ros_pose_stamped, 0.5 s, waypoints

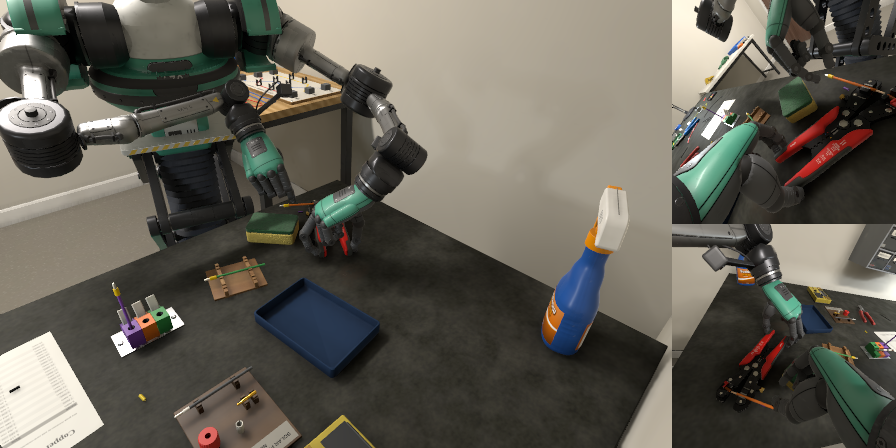R 358 164 60, 5 38 -92, 98 -18 -2, 7, tips 15 31 124, 15 63 125, 7 44 74, -10 40 66, -22 39 59. L 517 190 19, 1 -3 -100, 38 92 -2, 56, tips 18 -10 124, 24 -82 125, 6 -80 124, -10 -43 56, -22 -42 51. Base. Camera 1059 -67 457, -76 36 -54, 43 90 0
right_pose: {position: {x: 0.3582, y: 0.1644, z: 0.0597}, orientation: {x: -0.754, y: -0.627, z: -0.143, w: 0.135}}
right_gripper: {position: 0.0072}
right_thumb: {thumb_x: 0.0153, thumb_y: 0.0311, thumb_z: 0.1244}
right_index: {index_x: 0.0152, index_y: 0.0630, index_z: 0.1254}
right_middle: {middle_x: 0.0066, middle_y: 0.0436, middle_z: 0.0737}
right_ring: {ring_x: -0.0096, ring_y: 0.0403, ring_z: 0.0656}
right_little: {little_x: -0.0216, little_y: 0.0387, little_z: 0.0592}
left_pose: {position: {x: 0.5167, y: 0.1898, z: 0.0186}, orientation: {x: 0.194, y: 0.981, z: -0.014, w: 0.007}}
left_gripper: {position: 0.0559}
left_thumb: {thumb_x: 0.0179, thumb_y: -0.0096, thumb_z: 0.1245}
left_index: {index_x: 0.0235, index_y: -0.0815, index_z: 0.1253}
left_middle: {middle_x: 0.0060, middle_y: -0.0796, middle_z: 0.1236}
left_ring: {ring_x: -0.0097, ring_y: -0.0430, ring_z: 0.0560}
left_little: {little_x: -0.0218, little_y: -0.0422, little_z: 0.0507}
base: {forward: 0.0000, left: 0.0000, turn_left: 0.000}

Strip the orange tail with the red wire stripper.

right_pose: {position: {x: 0.3389, y: 0.1691, z: 0.0607}, orientation: {x: -0.748, y: -0.640, z: -0.119, w: 0.128}}
right_gripper: {position: 0.0073}
right_thumb: {thumb_x: 0.0155, thumb_y: 0.0310, thumb_z: 0.1247}
right_index: {index_x: 0.0152, index_y: 0.0627, index_z: 0.1249}
right_middle: {middle_x: 0.0065, middle_y: 0.0437, middle_z: 0.0735}
right_ring: {ring_x: -0.0097, ring_y: 0.0398, ring_z: 0.0657}
right_little: {little_x: -0.0212, little_y: 0.0389, little_z: 0.0589}
left_pose: {position: {x: 0.5166, y: 0.1897, z: 0.0190}, orientation: {x: 0.194, y: 0.981, z: -0.014, w: 0.006}}
left_gripper: {position: 0.0409}
left_thumb: {thumb_x: 0.0219, thumb_y: -0.0546, thumb_z: 0.1115}
left_index: {index_x: 0.0216, index_y: -0.0574, index_z: 0.1204}
left_middle: {middle_x: 0.0055, middle_y: -0.0609, middle_z: 0.1192}
left_ring: {ring_x: -0.0099, ring_y: -0.0423, ring_z: 0.0558}
left_little: {little_x: -0.0215, little_y: -0.0422, little_z: 0.0505}
base: {forward: 0.0001, left: -0.0001, turn_left: 0.000}
